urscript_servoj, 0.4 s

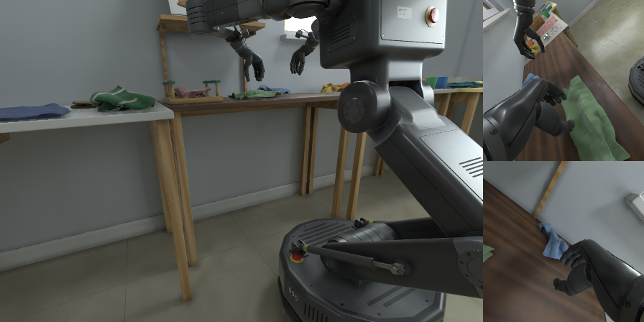R joints 129 39 -126 107 -123 52 -96, 600 -171 903, 18 1 -98, 98 0 18, 37, tips 15 21 124, 21 73 125, 4 73 125, -13 74 122, -27 75 110. L joints 98 35 -85 78 115 -68 -50, 564 100 873, 0 0 -100, -4 100 0, 47, tips 15 -16 124, 21 -77 125, 4 -78 125, -13 -78 122, -27 -80 109. Torso joints 183. Base. Camera -452 625 848, 87 -38 -32, -41 -91 -3
servoj([2.2597, 0.6857, -2.1913, 1.8739, -2.1415, 0.9107, -1.6742]) # right
rq_move(156) # right
set_thumb([0.015, 0.021, 0.124]) # right
set_index([0.021, 0.073, 0.125]) # right
set_middle([0.004, 0.073, 0.125]) # right
set_ring([-0.013, 0.074, 0.122]) # right
set_little([-0.027, 0.075, 0.110]) # right
servoj([1.7107, 0.6117, -1.4849, 1.3583, 2.0123, -1.1891, -0.8643]) # left
rq_move(130) # left
set_thumb([0.015, -0.016, 0.124]) # left
set_index([0.021, -0.077, 0.125]) # left
set_middle([0.004, -0.078, 0.125]) # left
set_ring([-0.013, -0.078, 0.122]) # left
set_little([-0.027, -0.080, 0.109]) # left
set_torso([0.183])
set_base([0.000, 0.000, 0.0000])

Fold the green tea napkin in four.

set_thumb([0.015, 0.020, 0.124]) # right
servoj([1.6760, 0.6150, -1.4871, 1.3623, 1.9992, -1.1695, -0.8863]) # left
rq_move(131) # left
set_index([0.021, -0.078, 0.125]) # left
set_middle([0.004, -0.077, 0.125]) # left
set_base([0.000, 0.000, -0.0001])
